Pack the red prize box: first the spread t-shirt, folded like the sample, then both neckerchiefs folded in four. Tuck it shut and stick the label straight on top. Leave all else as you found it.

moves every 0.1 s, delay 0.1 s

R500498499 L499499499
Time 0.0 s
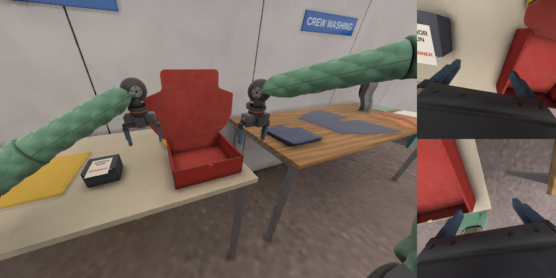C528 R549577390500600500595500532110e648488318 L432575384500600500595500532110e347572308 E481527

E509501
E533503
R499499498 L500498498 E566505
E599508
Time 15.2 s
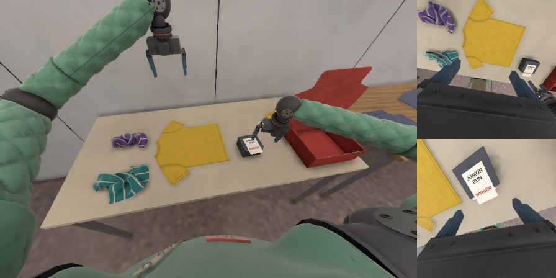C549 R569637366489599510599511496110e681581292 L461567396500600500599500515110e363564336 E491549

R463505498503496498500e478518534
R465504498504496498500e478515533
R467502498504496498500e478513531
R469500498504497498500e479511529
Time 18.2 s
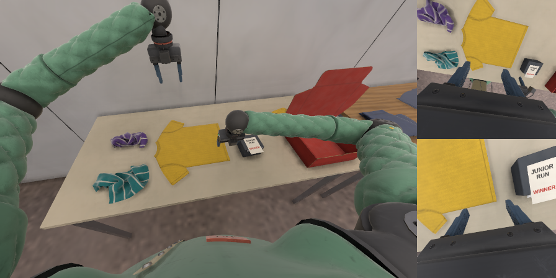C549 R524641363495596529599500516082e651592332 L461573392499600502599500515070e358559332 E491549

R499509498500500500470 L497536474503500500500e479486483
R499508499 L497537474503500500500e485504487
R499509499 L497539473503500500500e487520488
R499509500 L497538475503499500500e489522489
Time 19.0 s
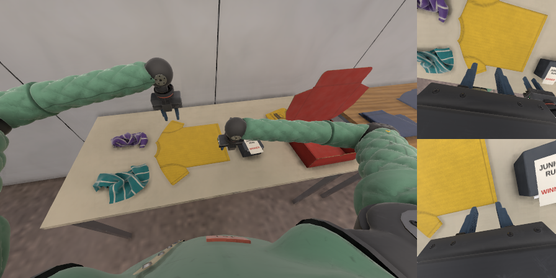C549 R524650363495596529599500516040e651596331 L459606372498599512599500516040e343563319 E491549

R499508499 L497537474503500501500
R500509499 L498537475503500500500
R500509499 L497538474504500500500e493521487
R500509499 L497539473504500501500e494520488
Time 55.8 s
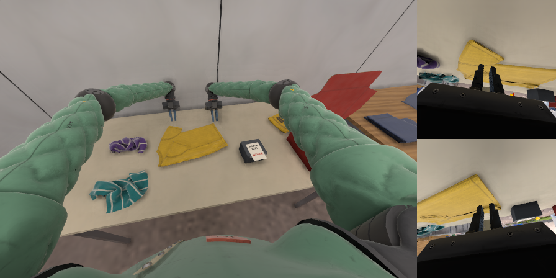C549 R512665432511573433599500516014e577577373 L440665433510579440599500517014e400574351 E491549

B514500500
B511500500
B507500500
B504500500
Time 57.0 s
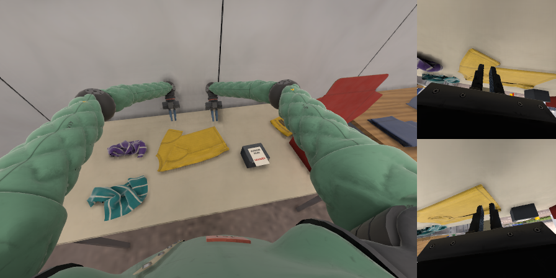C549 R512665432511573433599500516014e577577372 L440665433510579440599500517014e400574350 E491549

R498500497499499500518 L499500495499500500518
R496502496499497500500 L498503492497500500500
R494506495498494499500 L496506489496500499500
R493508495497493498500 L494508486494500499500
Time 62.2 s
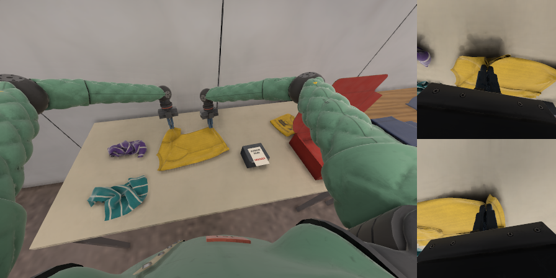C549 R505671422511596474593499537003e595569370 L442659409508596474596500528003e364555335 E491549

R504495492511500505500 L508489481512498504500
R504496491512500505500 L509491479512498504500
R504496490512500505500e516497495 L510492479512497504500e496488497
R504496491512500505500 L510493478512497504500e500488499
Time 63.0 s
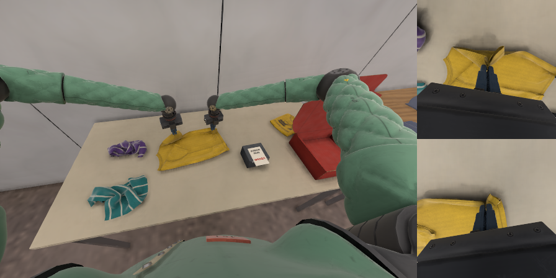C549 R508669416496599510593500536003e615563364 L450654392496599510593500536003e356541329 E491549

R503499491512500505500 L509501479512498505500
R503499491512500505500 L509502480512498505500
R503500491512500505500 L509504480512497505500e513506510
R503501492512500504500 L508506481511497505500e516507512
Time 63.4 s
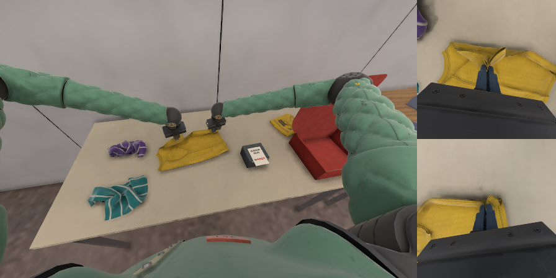C549 R509669413489595528593500536003e624564360 L454656383488595528592500539003e357539330 E491549

R503501492512500505500 L507507482511497506500
R503501492512500505500 L507508482512497506500
R502502493512500505500e510514492 L507509483512497506500
R501502494512500505500e507515493 L505510485511497506500
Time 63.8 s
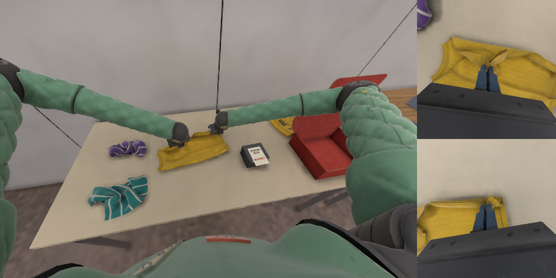C549 R510669410483589543593500536003e631569355 L457658377480589542590500543003e363543335 E491549

R501502494512500505500 L505512486512497506500e514531511
R501503494512500504500e502513496 L504513488512498506500e509541506
R501504495513500504500e507523490 L503513490512497506500e512538508
R500504496513500505500 L502513492512497506500e514538506
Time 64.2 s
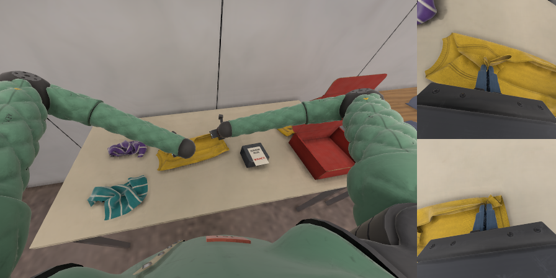C549 R511671408477576560593500537003e635574351 L459665371470576557588500547003e368554339 E491549

R501504496512500505500 L503514493511497506500e512541503
R500503497511500504500 L502513494510498506500e512534503
R500503498510500504500 L500512496509498505500e515523505
R500503498508500503500 L500509497507498504500
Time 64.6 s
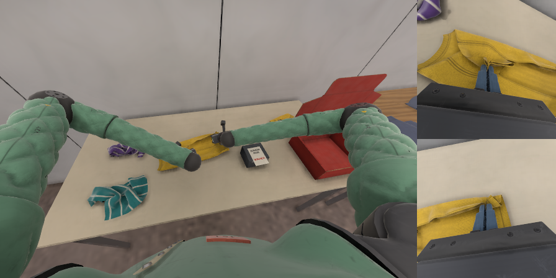C549 R511673407472565571593500536003e639585346 L460670369462565566587500550003e374570341 E491549

R499501499505500502500 L500505499505499503500
L499503499
R499498499501500500500
hold
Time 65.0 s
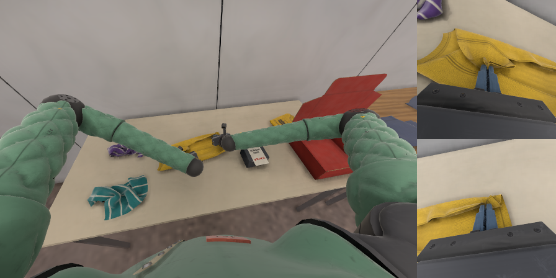C549 R511674407470558576593500536003e640589344 L460673369458558570586500551003e378574343 E491549

hold
hold
R501498496 L501499495501499500500
R502498494499500500500 L502500491
R502498493 L503500490501500501500
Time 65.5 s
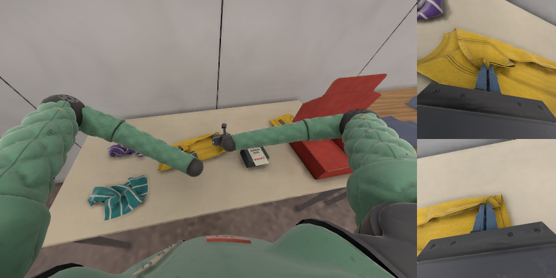C549 R511674406470558576593500536003e640590343 L461673368458558570586500552003e378575343 E491549

R502497493 L503499491502500501500
R503497493499500499500 L503499491e507503503
R503498493 L502500491501500501500
L501500494
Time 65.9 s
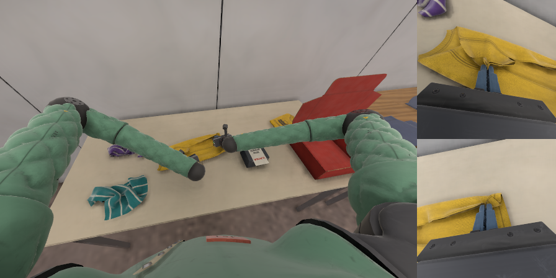C549 R513674404471559575593500537003e642589342 L462674364457556571586500552003e380577343 E491549

R500498498
R499498499
hold
hold
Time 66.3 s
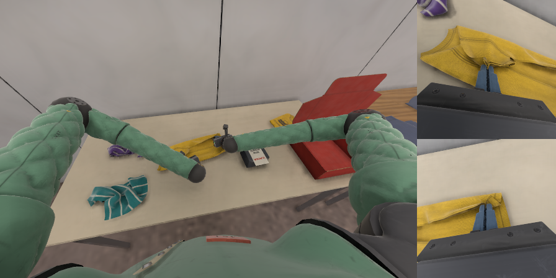C549 R513673403471560575593500537003e642589342 L462674363457555571586500552003e381577344 E491549

R500498498500500500514 L500498497500500500515
R501498496500500500513 L501498495500500500513
R502499493 L502499493
R503499492 L503499492
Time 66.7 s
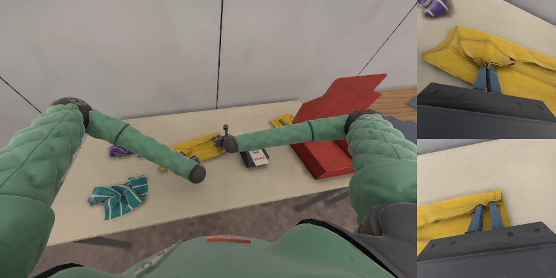C549 R513673402471560575593500537017e643589341 L463674362457555571586500552005e381578344 E491549

R503498491e500499500 L503499491
R502498491 L502499491
R502499492 L502499491
R503499492 L502499491e503502501
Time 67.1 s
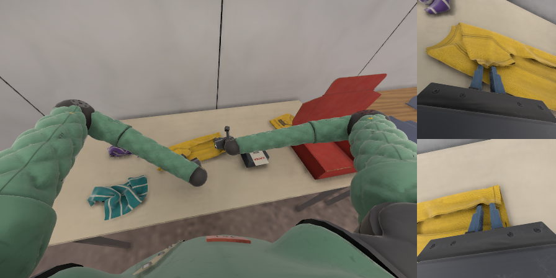C549 R515673399471560575593500536016e644589340 L464674359457555571586500552016e382580344 E491549

R502498493 L502499493e504500502
R501498494 L501498494500500499500
R502496494498500499500 L500495492498500498500
R502491494495500498500 L500490490495500497500
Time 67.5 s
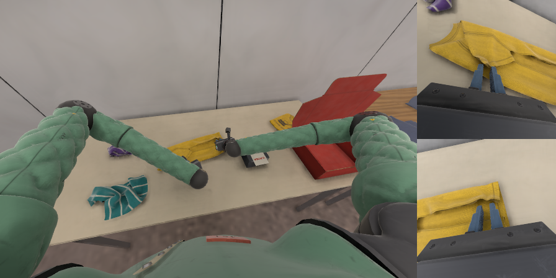C549 R516673397471560575593500537016e645589339 L465674356457556571586500552016e383581344 E491549

R501485492491500497500 L499484489491501495500
R499480491488500495500e496474512 L496481489488502493500e474480490
R497478492487500494500e492470515 L493478492486503493500e469474488
R496478495487500494500e490471516 L492479495486504493500e467473485
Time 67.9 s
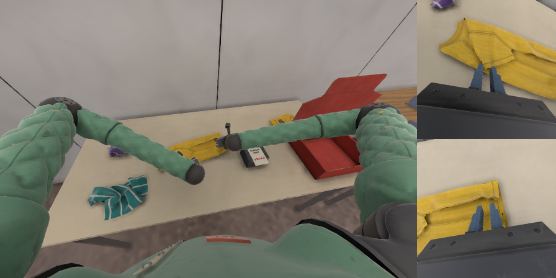C549 R517667393474572565593500537016e646582341 L464667352464569562587500550016e375576341 E491549

R495478497486500495500 L491479497487504493500e466474483
R494478498486500495500 L490479498486504493500e467473481
R494477498487500494500 L489479499486504493500
R493478498487500494500 L489479499487505493500
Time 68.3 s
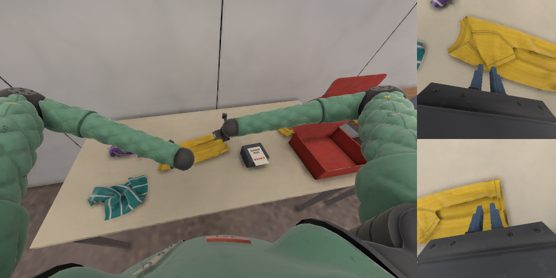C549 R515658392480585549593500537016e643569346 L461658351475584548590501544016e361564334 E491549

R493477498486500495500 L489478498487505493500
R494478498487500495500 L490479498487504494500
R495481498490500496500 L492483499489503495500e481483484
R496487498493500497500 L495488499493502496500
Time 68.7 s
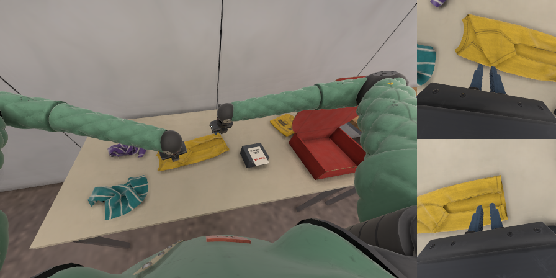C549 R513649392487594532593500537016e639560351 L457650351486594532593501538016e348554324 E491549

R499493499 L498493499497501498500
hold
L500499499
L500499499500500500500
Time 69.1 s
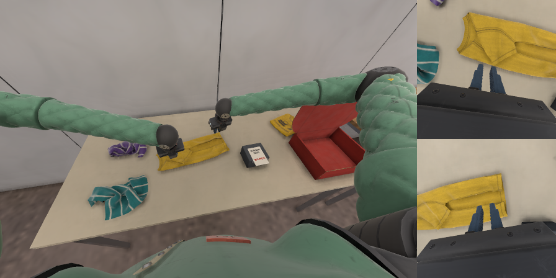C549 R512647392489595528593500537016e637557353 L456648350489595528593500536016e345551321 E491549

R499499498500500500530 L499499499500501500540
R496499497499498499500 L495497499499502500540
R493499496498496497500e487497509 L490494498498504500540
R488499495496494496500e481494513 L484491498498507500500
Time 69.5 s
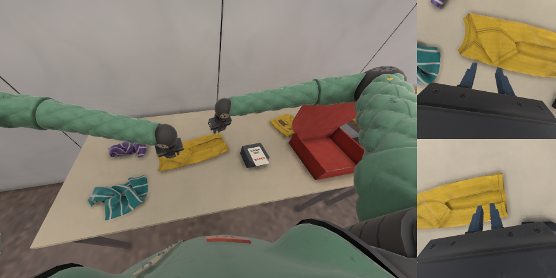C549 R511648391489596526592500539016e636557353 L454647350490596527594500534052e344551320 E491549

R484500494494491495500 L479490497497509500500
R482500493493489493500 L474488497496510500500e479485475
R481500492493487493500 L471485498495512500500
R479500491493486493500 L470485497495513500500
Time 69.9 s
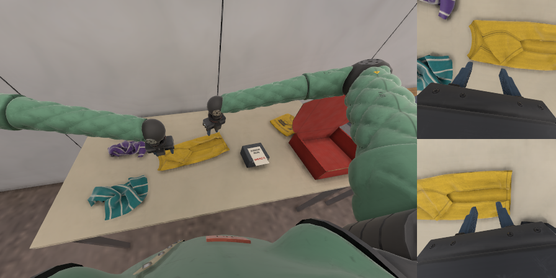C549 R505648389495598516585496552046e627554359 L445642350493597523598502520060e336545311 E491549

R480501491493487492500 L471485497495513500500
R480500492492487492500 L471484497495513501500
R481500492492487493500 L471485497495513501500e484489472
R482500492492487493500 L471485498495513501500e486490473
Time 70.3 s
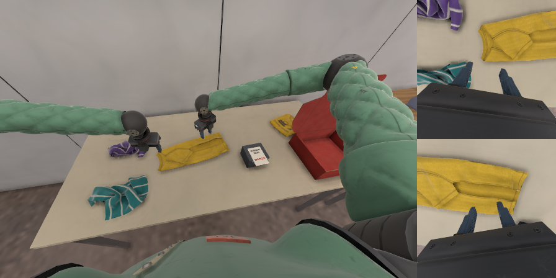C549 R497649386503600506574494567046e614553366 L434637349497598518600503503060e326540296 E491549

R482500492493487492500e462499514 L472485498495512500500e485494472
R482500492493487493500e461499514 L472485497495512500500e488496474
R482500492492487493500 L471485497495513501500e489496476
R482501492493487492500 L472485497495513501500e491496478
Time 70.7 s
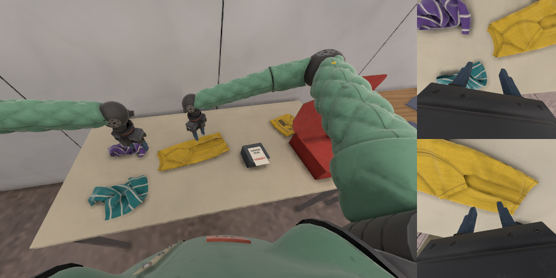C549 R488649382515599495556496583046e599551371 L419630348500600510598502480060e319535281 E491549

R481501492494487492500 L472485497495513501500
R480502491495487491500 L473486497496513501500
R479503491496487490500 L474486497497513501500
R478506490497487489500 L474488497497513501500
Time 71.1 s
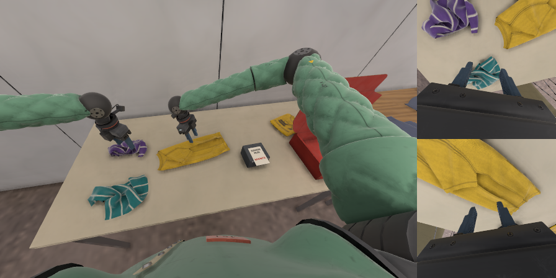C549 R480650380527596491541497591046e583551375 L408625348500600504593501463060e314534269 E491549

R479507490499487489500 L476491497498514500500
R478508490500487489500e445505502 L477492497499514500500
R479507490500488489500e444503500 L479492497499513501500
R478507489500488489500 L479493497500514501500e498501489
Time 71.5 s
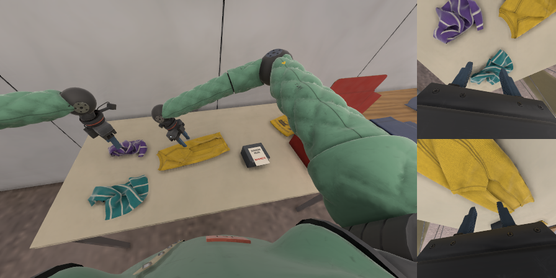C549 R469654375547588496519495598046e562552377 L396621347501600501582500443060e311537259 E491549

R478507490500487489500 L479494497500514501500
R477507490500487489500 L479493497500514500500
R478508490500487489500 L480494497500514500500
R477507490500487489500 L480493497500513501500
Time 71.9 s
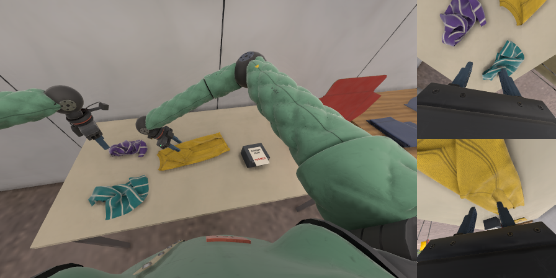C549 R459658371561579506499494600046e540554376 L386619346501600500568500426060e309538250 E491549

R477507490500487489500 L479493497500513501500
R477507490500487489500 L479494497500514500500
R477507491501487489500 L480494497500514500500
R479506491501488490500e454510482 L482494497501512501500
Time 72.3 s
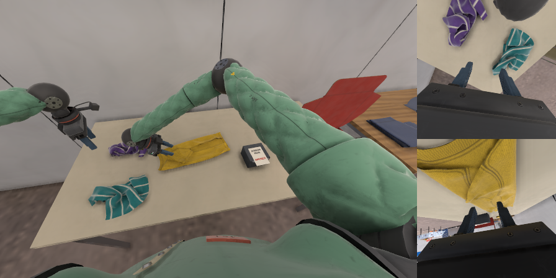C549 R450661368570569517481496598046e520557371 L378617345500600500553500415060e308541242 E491549

R482504492500490492500e460509483 L485495498501510501500
R487503494500493494500e470508486 L489495498500508500500
R492502496500495496500 L493496499500506500500
R496501498 L497497499
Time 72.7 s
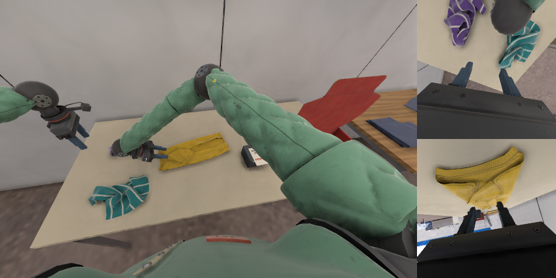C549 R442664365576559528465500594046e505559365 L371615345500600500538500408060e307543237 E491549

hold
hold
hold
R501498499
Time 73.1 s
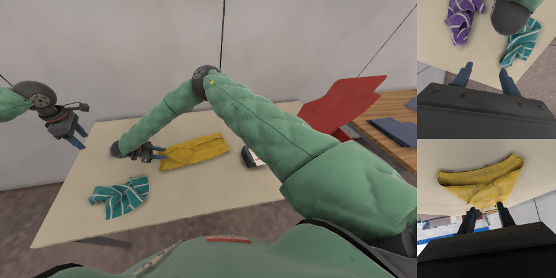C549 R441665365576558529464500593046e502560364 L370615345500600501536501407060e307543236 E491549

hold
R502498499 L502498499
L503498500
R502498500
L502498499
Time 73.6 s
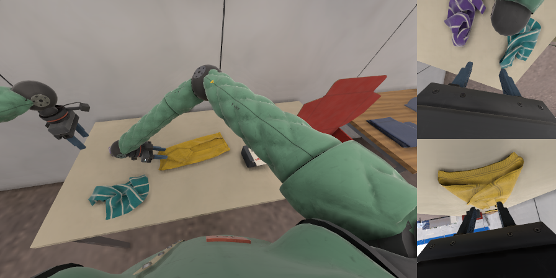C549 R441664365576558529464500593046e503559364 L370615345500600501536501407060e307543237 E491549

hold
hold
R501501499
R502505499
R502509500
